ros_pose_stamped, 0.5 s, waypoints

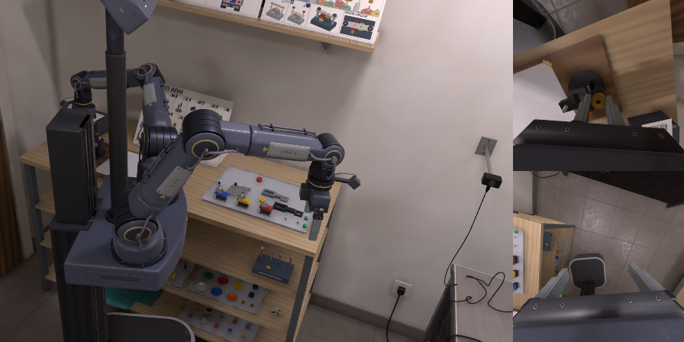R 527 -189 360, 0 0 -100, 0 -100 0, 110. L -317 608 125, 0 0 -100, -72 69 0, 26. Base. Camera 272 -1218 1136, 7 85 -52, 99 -1 13
right_pose: {position: {x: 0.5275, y: -0.1886, z: 0.3596}, orientation: {x: 1.000, y: -0.001, z: 0.000, w: 0.001}}
right_gripper: {position: 0.1100}
left_pose: {position: {x: -0.3166, y: 0.6078, z: 0.1249}, orientation: {x: 0.392, y: -0.920, z: 0.001, w: 0.003}}
left_gripper: {position: 0.0259}
base: {forward: 0.0000, left: 0.0000, turn_left: 0.000}

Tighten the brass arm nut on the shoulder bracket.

right_pose: {position: {x: 0.5272, y: -0.1884, z: 0.3598}, orientation: {x: 1.000, y: -0.001, z: 0.000, w: 0.000}}
left_pose: {position: {x: -0.3162, y: 0.6085, z: 0.1242}, orientation: {x: -0.122, y: -0.993, z: 0.000, w: 0.003}}
left_gripper: {position: 0.0139}
base: {forward: 0.0001, left: 0.0000, turn_left: 0.000}
